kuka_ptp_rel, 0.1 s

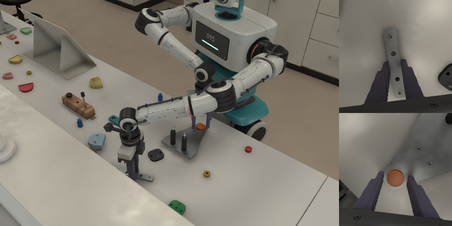R joints 104 -12 -109 105 -81 65 -126, 252 106 37, 0 1 -100, 86 -51 0, 49. L joints 90 16 -110 49 103 -76 -18, 610 169 16, -1 0 -100, -76 -65 1, 23. Torso joints 387. Base. Camera 969 930 966, -44 -65 -62, -83 55 1

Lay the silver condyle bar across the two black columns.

R: PTP_REL {A1 1.31, A2 2.69, A3 1.19, A4 2.21, A5 1.04, A6 0.89, A7 -0.15}
L: PTP_REL {A1 2.12, A2 1.89, A3 -0.36, A4 4.76, A5 0.34, A6 -0.48, A7 1.30}
L: GRIP(0.1)
